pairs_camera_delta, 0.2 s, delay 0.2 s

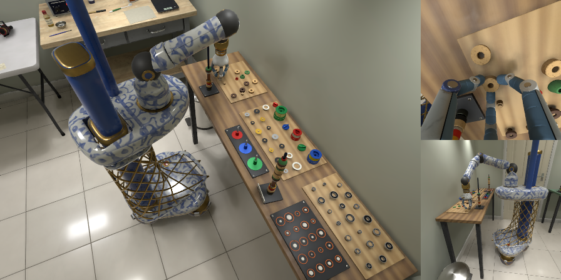R 55 -369 1457, 0 59 80, 91 34 -25, 25, tips 0 -21 146, 18 10 146, -18 10 146. Base. Camera 1760, -1 -59 -81

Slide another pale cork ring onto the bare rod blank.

position x=-1 y=-19 z=-27 grip=-15 thumb thumb_x=+0 thumb_y=+10 thumb_z=-4 index index_x=-13 index_y=-7 index_z=-7 middle middle_x=+14 middle_y=-8 middle_z=-7
